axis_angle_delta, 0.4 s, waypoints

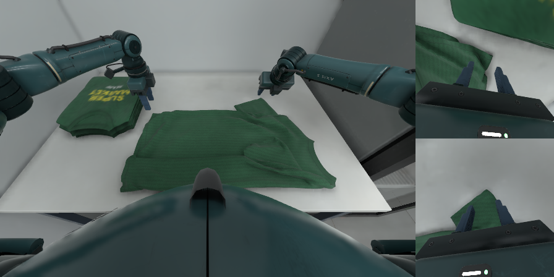R 665 -251 879, 50 -2 -87, -5 -100 0, 48. L 591 230 887, 1 0 -100, 100 2 1, 48. Base. Head 0 52. Camera 104 0 1279, 62 0 -79, 0 -100 0

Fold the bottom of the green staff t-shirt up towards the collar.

right position: 3.0 -0.9 -5.0; rotation: -0.56 -0.49 0.66 0.1
left position: 1.0 0.1 -5.9; rotation: -0.04 0.03 -1.00 1.7; gripper: 4.0
base: 0.0 0.0 0.0
head: 0.0 -0.1
